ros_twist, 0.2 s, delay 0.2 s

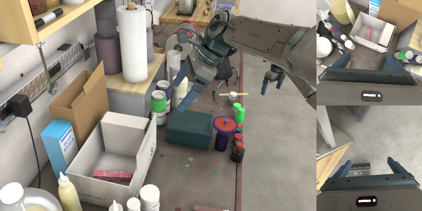R 725 -239 854, 0 0 -100, 0 -100 0, 110. L 482 552 1245, 23 45 -86, 89 -45 0, 110. Camera 0 899 1656, 69 -40 -61, -50 -86 0

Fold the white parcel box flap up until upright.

finished: true
